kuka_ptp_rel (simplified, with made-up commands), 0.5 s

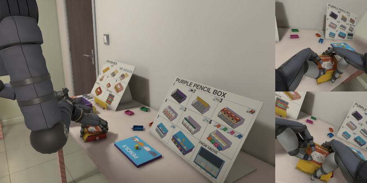R joints 1 15 -53 98 -35 -69 93, 420 -50 24, 22 16 -96, 89 -42 14, 96, tips 16 -14 122, 21 104 125, 4 104 125, -12 103 121, -27 98 106. L joints 9 21 -38 81 79 -39 -8, 426 -7 46, -31 -70 -64, -91 40 0, 9, tips 16 -31 124, 15 -65 125, 7 -43 74, -10 -40 66, -21 -39 60. Torso joints 814. Base. Camera -131 -782 506, 74 60 -29, 63 -77 0

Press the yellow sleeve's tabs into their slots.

R: PTP_REL {A1 0.15, A2 0.15, A3 0.20, A4 0.32, A5 1.08, A6 -0.04, A7 -0.70}
R: GRIP(83.2)
R: SET_thumb({thumb_x 0.4, thumb_y 1.3, thumb_z 0.4})
R: SET_index({index_x 0.0, index_y -2.1, index_z 1.0})
R: SET_middle({middle_x -0.1, middle_y -2.7, middle_z 0.6})
R: SET_little({little_x -0.3, little_y -1.6, little_z -0.1})
L: PTP_REL {A1 -0.07, A2 -0.18, A3 0.03, A4 -0.49, A5 0.34, A6 0.10, A7 -0.67}
L: GRIP(10.9)
L: SET_thumb({thumb_x -0.3, thumb_y 1.4, thumb_z -0.3})
